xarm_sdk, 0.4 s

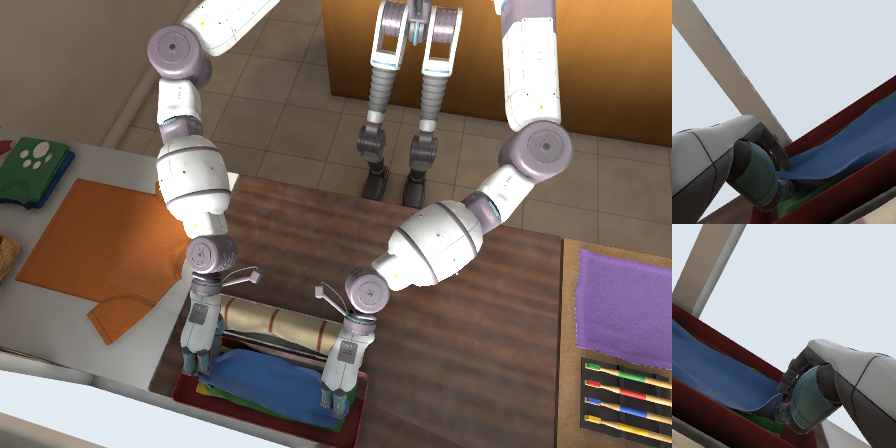R 1045 -260 834, 41 0 -91, 91 0 41, 16, tips 22 40 153, 30 77 155, 6 77 154. L 1042 37 832, 41 1 -91, -91 0 -41, 17, tips 22 -40 153, 30 -77 154, 6 -77 154. Base. Camera 1101 118 1812, -42 -17 -89, -26 96 -7
right.set_servo_cartesian([1044.9, -259.9, 834.5, 155.7, -0.1, 90.1])
right.set_gripper_position(116)
right.move_thumb(21.5, 40.4, 153.3)
right.move_index(29.6, 77.0, 154.6)
right.move_middle(5.8, 77.1, 154.4)
left.set_servo_cartesian([1041.7, 37.3, 831.8, -155.7, 0.2, -89.6])
left.set_gripper_position(120)
left.move_thumb(21.6, -40.0, 152.8)
left.move_index(30.1, -76.9, 154.2)
left.move_middle(5.9, -77.3, 153.8)
base.move(0.0, 0.0, 0.0)

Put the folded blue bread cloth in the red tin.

right.set_servo_cartesian([1043.6, -271.2, 834.9, 156.4, -0.1, 90.1])
right.set_gripper_position(146)
right.move_thumb(21.5, 37.4, 153.2)
right.move_index(29.5, 78.7, 154.6)
right.move_middle(5.9, 78.0, 154.7)
left.set_servo_cartesian([1040.8, 48.8, 832.7, -156.4, 0.3, -89.6])
left.set_gripper_position(145)
left.move_thumb(21.3, -38.1, 153.2)
left.move_index(29.9, -78.5, 154.5)
left.move_middle(5.9, -78.9, 154.1)
